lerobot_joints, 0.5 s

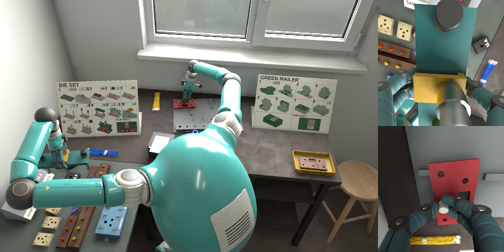R joints 88 76 -72 59 108 -70 -144, 613 -459 795, 14 18 -97, -80 60 0, 6, tips 0 -11 145, 12 9 145, -12 15 147. L joints 105 94 -61 110 -73 98 11, 455 334 989, 0 -1 -100, 84 -54 1, 65, tips 0 41 145, 12 -41 146, -12 -41 146. Torso joints 394. Base. Camera -507 488 1979, 54 -48 -69, -65 -76 1
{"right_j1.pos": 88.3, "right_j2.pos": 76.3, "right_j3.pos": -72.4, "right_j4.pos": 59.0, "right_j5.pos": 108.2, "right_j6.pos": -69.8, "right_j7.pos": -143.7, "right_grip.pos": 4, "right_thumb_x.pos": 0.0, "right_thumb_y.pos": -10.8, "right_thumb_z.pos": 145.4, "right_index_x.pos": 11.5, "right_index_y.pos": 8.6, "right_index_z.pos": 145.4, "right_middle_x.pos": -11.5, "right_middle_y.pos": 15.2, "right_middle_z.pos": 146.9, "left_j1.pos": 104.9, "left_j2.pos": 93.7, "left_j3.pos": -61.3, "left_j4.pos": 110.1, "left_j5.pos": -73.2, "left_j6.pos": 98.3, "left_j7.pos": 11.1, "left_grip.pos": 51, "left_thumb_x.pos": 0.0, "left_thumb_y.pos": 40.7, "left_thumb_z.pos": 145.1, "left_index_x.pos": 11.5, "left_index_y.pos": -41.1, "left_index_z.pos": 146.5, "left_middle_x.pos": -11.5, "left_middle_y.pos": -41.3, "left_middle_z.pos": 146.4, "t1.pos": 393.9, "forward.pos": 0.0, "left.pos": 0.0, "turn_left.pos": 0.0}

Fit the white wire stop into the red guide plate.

{"right_j1.pos": 90.7, "right_j2.pos": 74.4, "right_j3.pos": -74.4, "right_j4.pos": 57.7, "right_j5.pos": 104.8, "right_j6.pos": -73.1, "right_j7.pos": -142.1, "right_grip.pos": 22, "right_thumb_x.pos": 0.0, "right_thumb_y.pos": -21.5, "right_thumb_z.pos": 145.4, "right_index_x.pos": 11.5, "right_index_y.pos": 23.8, "right_index_z.pos": 146.7, "right_middle_x.pos": -11.5, "right_middle_y.pos": 25.0, "right_middle_z.pos": 147.0, "left_j1.pos": 105.3, "left_j2.pos": 93.6, "left_j3.pos": -61.0, "left_j4.pos": 109.9, "left_j5.pos": -72.9, "left_j6.pos": 98.8, "left_j7.pos": 11.2, "left_grip.pos": 40, "left_thumb_x.pos": 0.0, "left_thumb_y.pos": -6.0, "left_thumb_z.pos": 126.2, "left_index_x.pos": 11.5, "left_index_y.pos": -1.1, "left_index_z.pos": 135.4, "left_middle_x.pos": -11.5, "left_middle_y.pos": -0.3, "left_middle_z.pos": 133.5, "t1.pos": 394.3, "forward.pos": 0.2, "left.pos": 0.1, "turn_left.pos": 0.0}
